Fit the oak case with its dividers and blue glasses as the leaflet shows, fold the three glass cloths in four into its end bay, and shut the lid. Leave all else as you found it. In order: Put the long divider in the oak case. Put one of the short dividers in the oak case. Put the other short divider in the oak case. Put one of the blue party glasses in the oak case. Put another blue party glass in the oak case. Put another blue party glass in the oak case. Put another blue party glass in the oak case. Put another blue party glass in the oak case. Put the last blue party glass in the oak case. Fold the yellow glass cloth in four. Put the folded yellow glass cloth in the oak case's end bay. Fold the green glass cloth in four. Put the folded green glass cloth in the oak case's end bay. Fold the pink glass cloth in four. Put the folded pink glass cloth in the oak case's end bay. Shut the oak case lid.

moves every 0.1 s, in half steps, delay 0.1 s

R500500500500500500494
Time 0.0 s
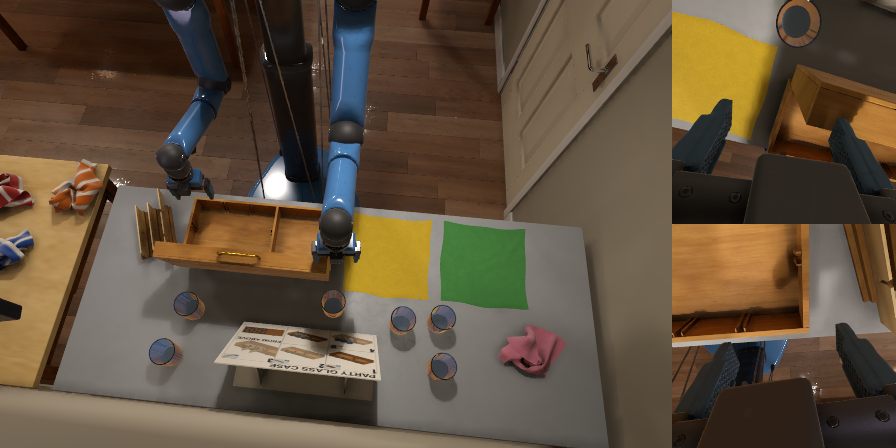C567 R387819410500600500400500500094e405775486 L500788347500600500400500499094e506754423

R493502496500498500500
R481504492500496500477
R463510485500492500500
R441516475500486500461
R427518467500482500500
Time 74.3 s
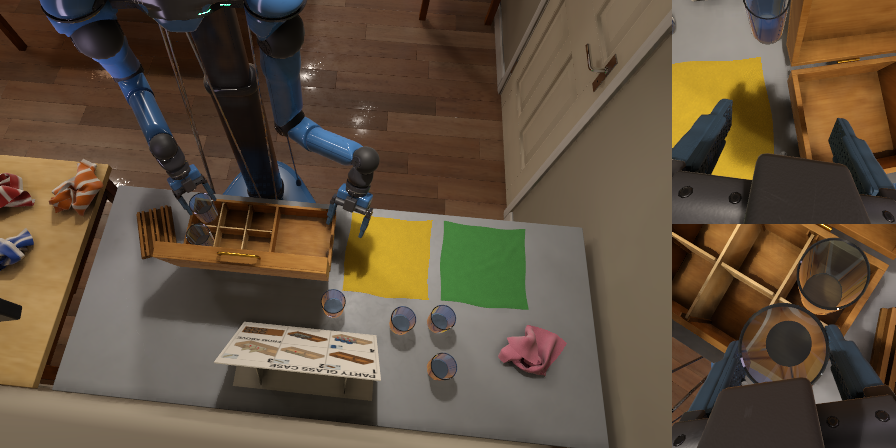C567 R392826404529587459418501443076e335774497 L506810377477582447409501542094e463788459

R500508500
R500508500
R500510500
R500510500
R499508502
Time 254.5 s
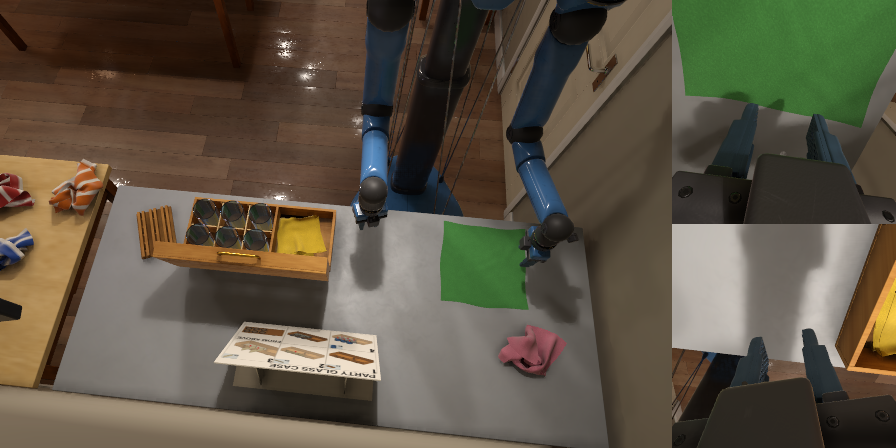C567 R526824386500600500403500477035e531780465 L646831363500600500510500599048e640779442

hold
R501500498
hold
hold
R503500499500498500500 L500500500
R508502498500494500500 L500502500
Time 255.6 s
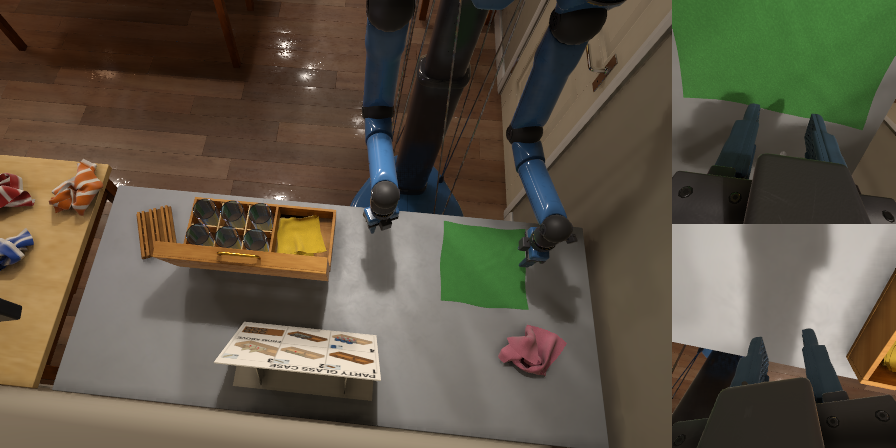C567 R535826384500600500407500463035e531780463 L646834363500600500510500599045e640779442

R559516487500472500500 L497516501
R565516485500470500500 L498518499
R566516483500468500503 L498518499500500500497
R568518484500468500500 L498518499
R568518484499468497500 L497518501
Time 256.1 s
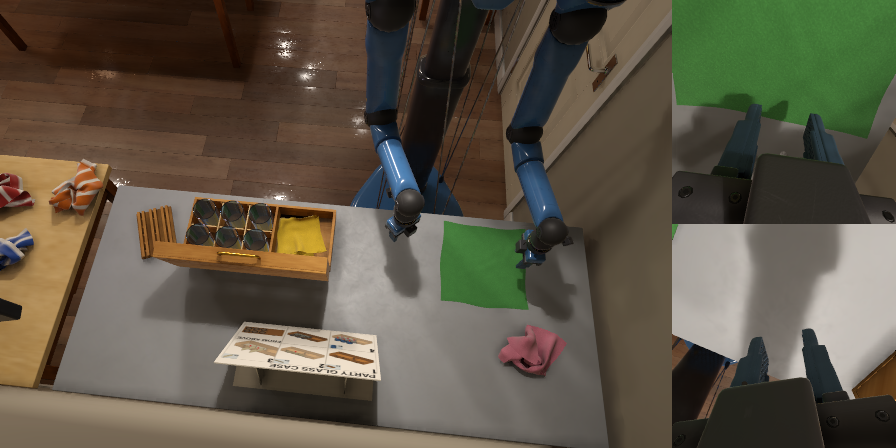C567 R553831380499600500422500437035e534780457 L646839362500600500510500599042e640779442

R566518483499468497500 L497518501
R566516483500468500500 L500518500
R567516486500468500500 L500518500
R568516484498468499500 L500518500500500500497
R566516483499468497500 L498518499
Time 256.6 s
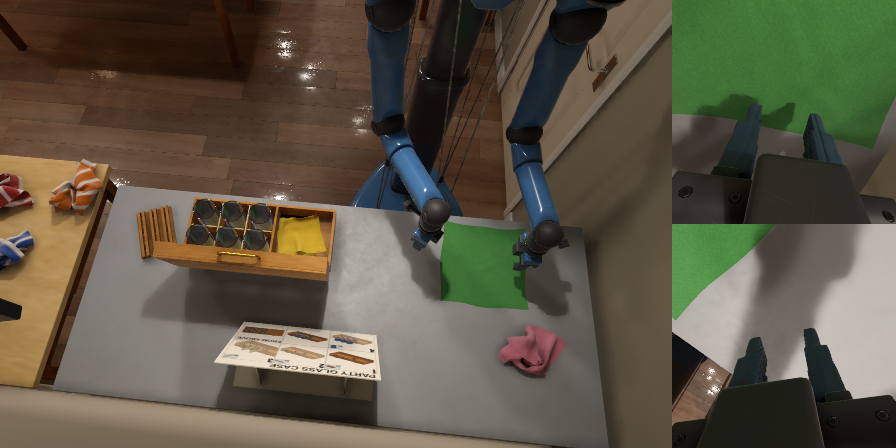C567 R569836376500600500442500418038e539778450 L645843362500600500510500599042e640779442

R566516483501468498500 L498518499
R566516483500468500500 L499518502
R568518484498468499500 L499520502
R568518484498468499500 L500520500
R565518485500470500503 L500518500
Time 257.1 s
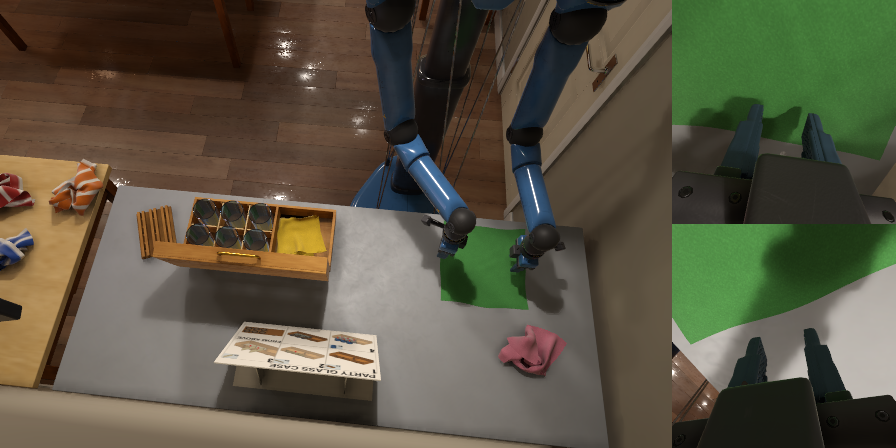C567 R590841370500600500473500404038e549773439 L645850362500600500510500599039e640779441

R558522486500474500500 L500516500
R545528488501478498500 L502516501
R527534492499486497500 L500516500
R513540498498494499500 L499514502
R504538502 L499508502
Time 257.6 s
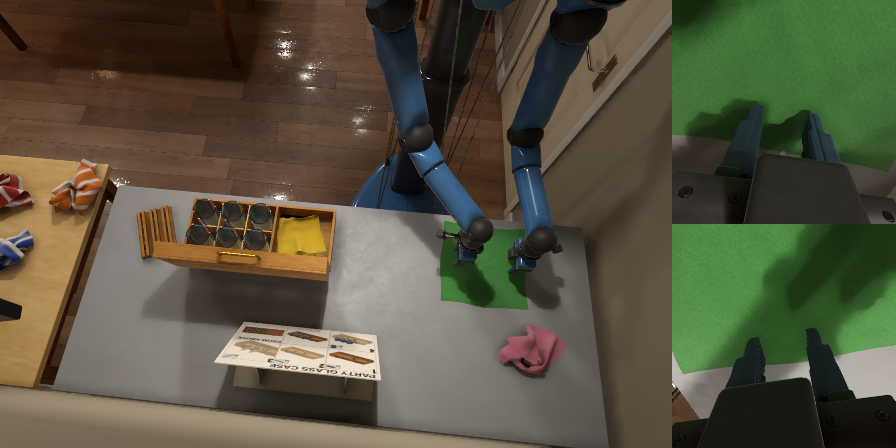C567 R600850368500600500490500401041e557768431 L645854362500600500510500599039e640779441

R502528501 L500506500
R500520500 L500506500
R500512500
hold
hold
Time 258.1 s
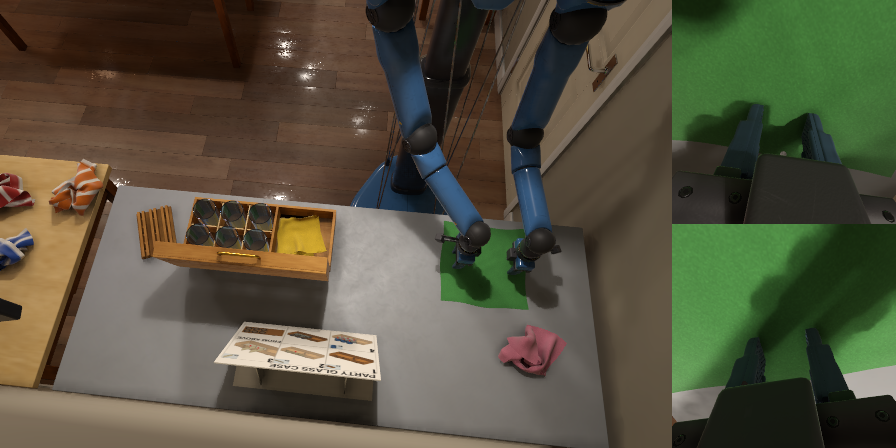C567 R600855368500600500490500401041e559767429 L645855362500600500510500599039e640779440

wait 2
R500500500
R500502500 L500502500
R500504500 L500504500
R500506500 L500504500
R500506500 L500504500
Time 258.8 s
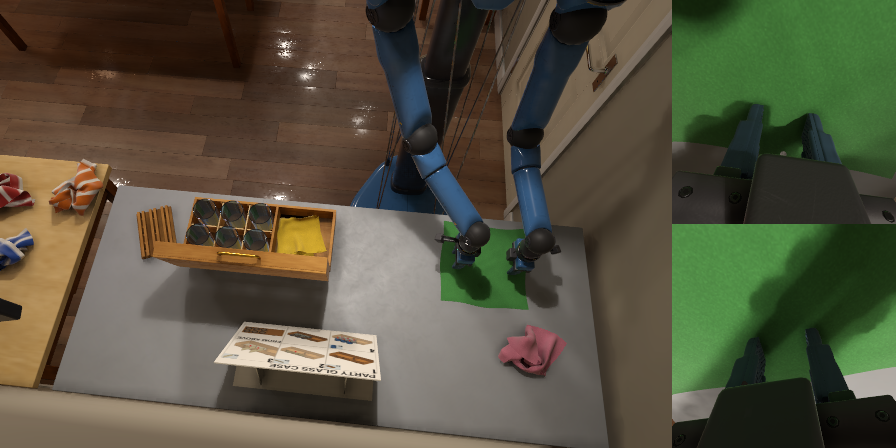C567 R600856368500600500490500401041e559766429 L645856362500600500510500599039e640779440

R500506500
R499506502500498500497
R499506502500498500509 L500502500
L501504498
R499506502500500500505 L501504498500500500497
